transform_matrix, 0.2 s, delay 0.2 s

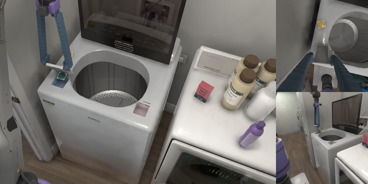R 654 135 107, -13 0 -99, -2 -100 0, 81. Camera -91 -329 985, 61 5 -79, 20 -98 9
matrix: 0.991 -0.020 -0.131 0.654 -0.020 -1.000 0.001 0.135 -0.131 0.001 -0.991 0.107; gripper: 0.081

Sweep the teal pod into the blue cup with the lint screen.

matrix: 0.990 -0.021 -0.141 0.626 -0.021 -1.000 0.001 0.136 -0.141 0.002 -0.990 0.105; gripper: 0.072
